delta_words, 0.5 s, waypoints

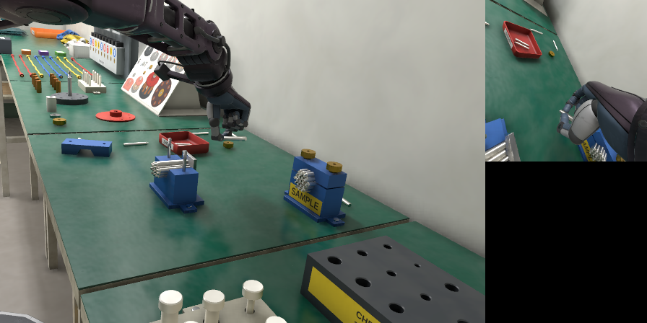R -10 220 749, 11 99 -6, 48 0 88, 0, tips 15 30 90, 16 44 92, 5 37 53, -8 34 48, -18 33 44. Base. Camera 312, 4 32 95, 99 -11 0

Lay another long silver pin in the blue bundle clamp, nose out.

R left 80 up 16 near 51 tipnear 1 ccw 45 tipright 6t503518488i504483485m500500501r500500500l500500500 B500500500
